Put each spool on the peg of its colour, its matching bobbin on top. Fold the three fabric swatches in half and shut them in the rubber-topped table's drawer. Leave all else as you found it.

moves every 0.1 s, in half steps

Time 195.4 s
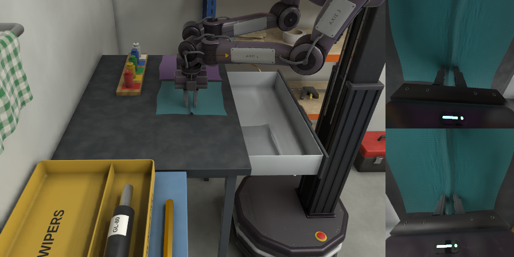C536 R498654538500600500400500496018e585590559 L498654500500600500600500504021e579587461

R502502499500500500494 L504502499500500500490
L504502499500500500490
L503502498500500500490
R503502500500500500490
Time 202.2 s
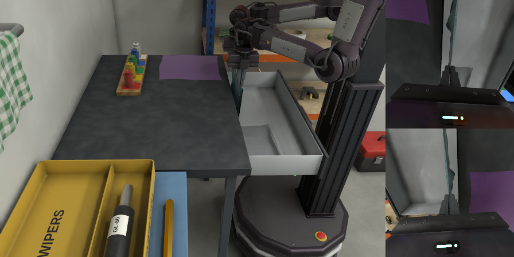C536 R544648567500600500400500496002e633581562 L545647529499600500600501503002e597590455

hold
hold
hold
hold
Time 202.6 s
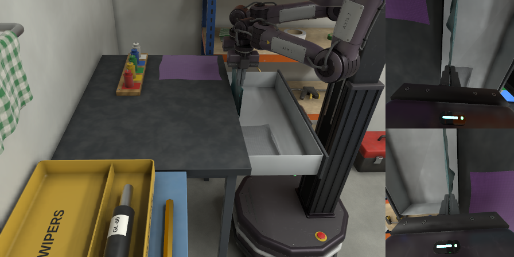C536 R544648567500600500400500496002e633581562 L545647529499600500600501503002e597590455

hold
hold
hold
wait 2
Re505498493
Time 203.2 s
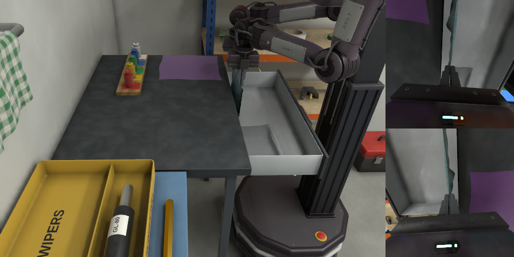C536 R544648567500600500400500496002e633581562 L545647529499600500600501503002e597590455

R502500499 L502502499
R500512500 L500514497502500499500
R496524498 L498526497
R496528498501502502500 L496530498
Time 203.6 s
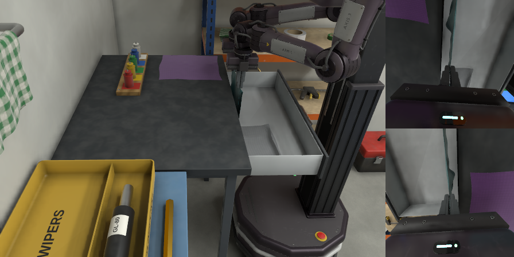C536 R543650567501600500400501496002e632581560 L545651529500600500600500503002e597590456

R497528500 L497528500
R504526499500500503500 L504526499500498503500
R510524500499500506500 L509524498
R517522499 L516520498501500504500
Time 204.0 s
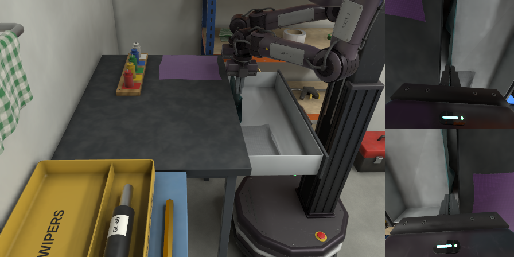C536 R544657567498600500400498496002e633581559 L545657529499600500600501504002e597590455

R520520500501500504500 L522518498499502506500
R524518499501500507500e523484494 L524520499501500507500
R528518501500500510500e528480491 L527520499499500508500
R531520501500500510500 L530520499500500510500
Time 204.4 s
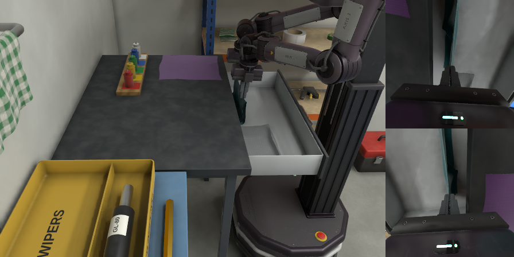C536 R549661567493600500400493496002e638578557 L550661529494600500600506504002e596590452

R533524500500500510500 L533522500500500510500
R534526498500500510500 L536526500499500508500
R537526502500500510500e526478497 L536528500499500508500e500500490
R537528502499500508500e527480512 L537530499500500510500
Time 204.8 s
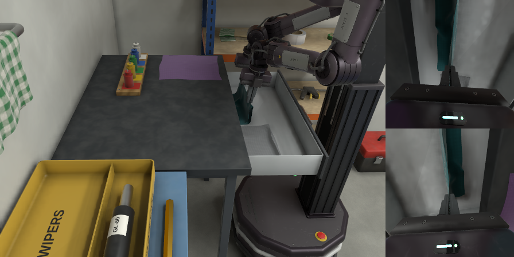C536 R556667567486599500401486496002e644573555 L557667530487599499599513504002e595590448

R538530500499500508500 L538530500500500510500
R538530500500500510500 L537530502500500510500
R536530500500500510500 L537530502501500507500
R536530500501500507500 L536530500501500507500
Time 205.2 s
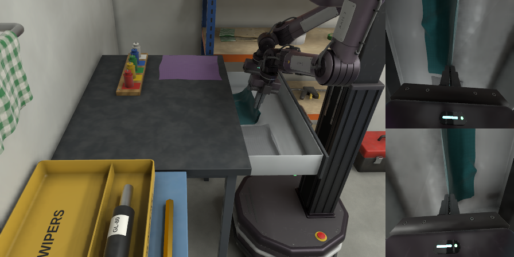C536 R564674568480598499402480496002e648569556 L565674530480598499598520504002e594590448

R531528501499500506500 L530528499499500506500
R527524502501500504500 L526524500501500504500
R523522500501500504500 L524522501501500504500
R519520498 L520518500
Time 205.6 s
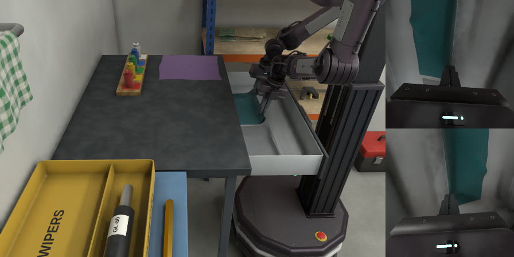C536 R570680568476597499403476496002e650567556 L571680530476597500597524504002e594591450

R514514499 L514514499
R507508499 L507508499
hold
hold
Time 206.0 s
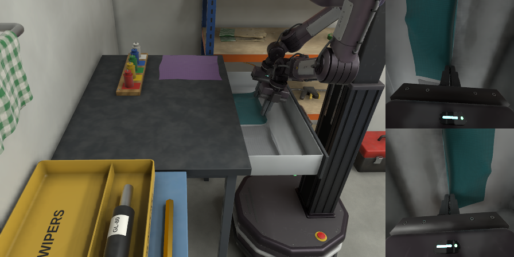C536 R572682568476597499403476496002e650567557 L573682530476597500597524504002e595591451

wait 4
R499500498
hold
hold
hold
R504498499499500498510 L504500499499500498510
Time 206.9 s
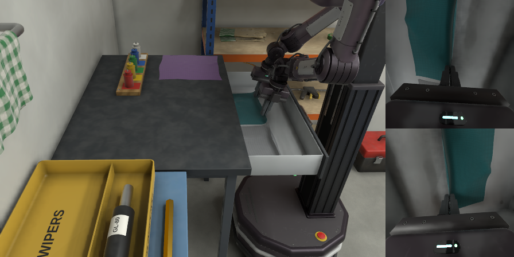C536 R571682568476597499403476496002e650567557 L573682530476597499597524504002e595591451

R507498499499500496522 L507500499499500496522
R510498500501500494500e498500494 L510498500501500494500
R513498500501500492534 L510498497499500493530
R514498499501500492500 L512498499501502492500
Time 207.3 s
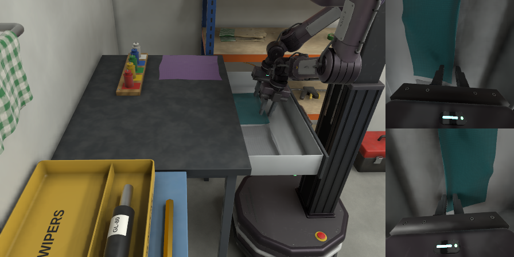C536 R573682568480598499402480497022e650567556 L575682530480598499598520504035e597590451

R513498497501500492518 L513498500501500492505
R512492499500500490500 L513492500500500490500
R507486499500500490500 L508486501500500490500
R507478499501500492500 L504478499501500492500
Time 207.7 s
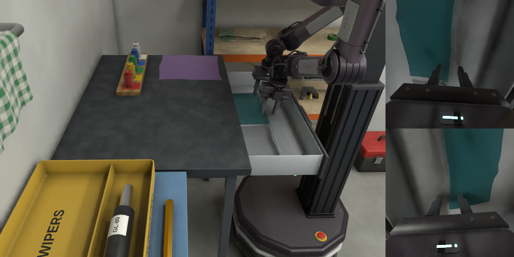C536 R576680568487599499401487496040e650567556 L577680531488599499599513503040e599591450

R504468499501500492500 L503468498501500492500
R499454498500500490500 L498454497500500490500
R490440497500500490503e508490494 L490440497500500490503
R478424497501500489500e503496495 L479424499500500490500
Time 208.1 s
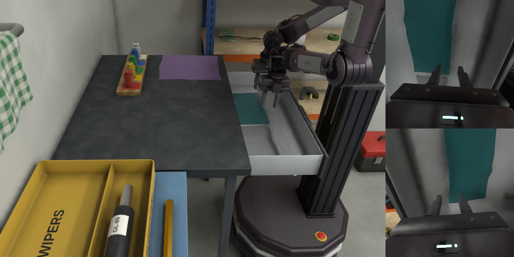C536 R575670568494600500400494496040e652565556 L577670530495600500600505503040e602590447

R468418498501500489500 L468418498501500489500
R462432497499500493500 L462432497
R463452498 L462452497
R463460498 L463460498
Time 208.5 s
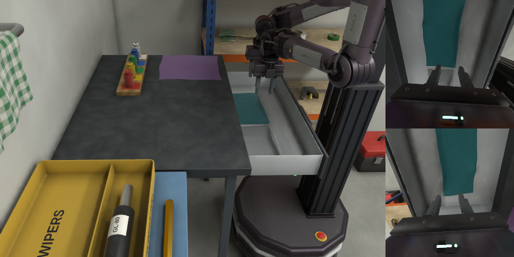C536 R568656568500600500400500496043e651567556 L569656530500600500600500503043e603591447

R466462499 L468464498
R479476499 L480478498
L494492499
hold
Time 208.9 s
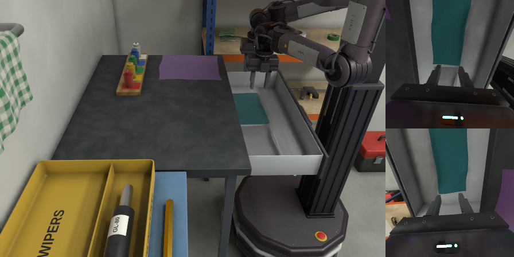C536 R562651568500600500400500496043e648569556 L564651530500600500600500503043e602591448

hold
hold
hold
R478488482 L476488483499500498500
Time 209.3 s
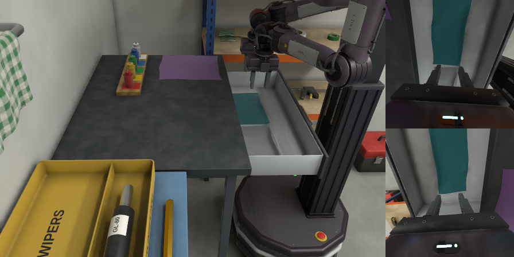C536 R562651567500600500400500497043e648569556 L564651530500600500600500503043e601591448

R454476465 L453478466
R442472459502498499500 L445474459
R443474460 L445474459
R446474461 L446474461
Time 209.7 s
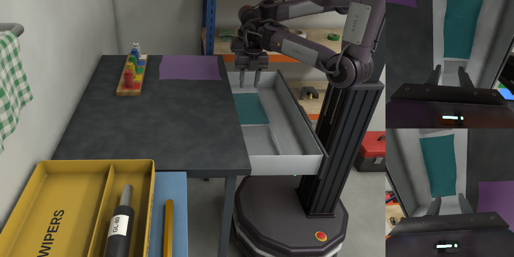C536 R550645559500600500400500496043e640576567 L551645521501600500600499503043e602591447

R445474459 L446474461500498500500
R434482455500492500500 L445484462500490500500
R424494453500484500500 L442492462500484500500
R419498452500482500500 L438498460498482501500
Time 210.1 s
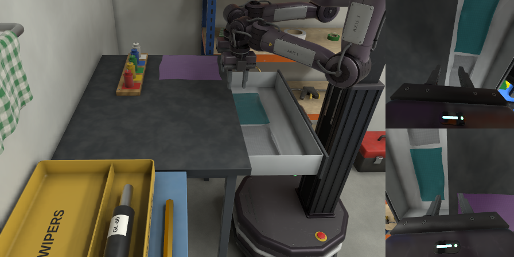C536 R534642549501600501401501488043e624585570 L538642513501600500599499512043e602591449

R418496450498482501500 L436498461498482501500
R419496452498482501500 L439498461500482500500
R422496452500482500500 L442496462501482502500
R420496451500482500500 L440496463500482503500
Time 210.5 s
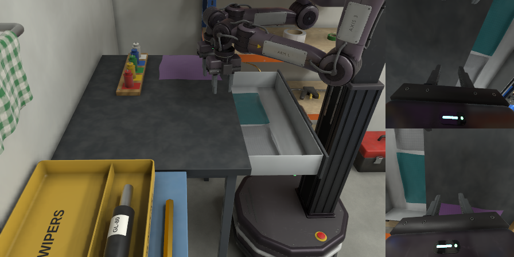C536 R516642538501600501403501474043e605590565 L524642504501600500597499525043e598591452

R419498452498482501500 L439498461498482501500
R419498452498482501500 L439498461500482500500
R419496452498482501500 L439498464500482500500
R420496453498480501500 L438498463500480500500
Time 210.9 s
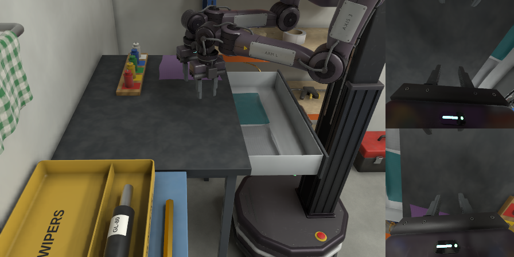C536 R497642528501600500408501461043e585590558 L510642496501600500592499539043e591590455

R420496453501482502500 L439496461500480500500
R420496453501482502500 L439496461500482503500
R419496452498482501500 L440496463500482503500
R419496452498482501500 L440496463500482500500
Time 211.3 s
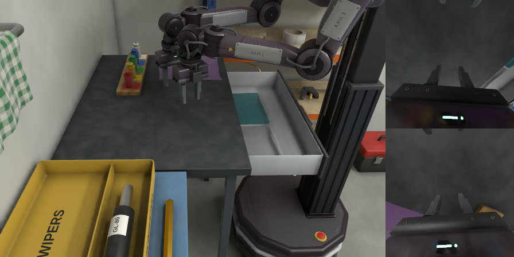C536 R479641517501600500414501448043e565583552 L496641488501600500586499552043e583588457

R427496456498482501500 L443498466500484500500
R456496473 L466498479498490501500
hold
hold
